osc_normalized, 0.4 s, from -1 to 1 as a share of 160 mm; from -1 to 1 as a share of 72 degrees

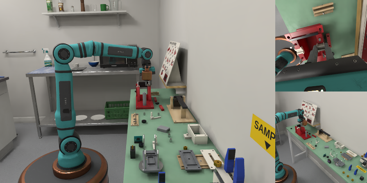R 562 331 126, 7 10 -99, 98 18 9, 24. Camera 761 -1204 490, -17 95 -26, 98 17 -3

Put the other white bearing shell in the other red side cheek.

[0.020, -0.012, -0.014, 0.000, 0.000, 0.000, 1.00]
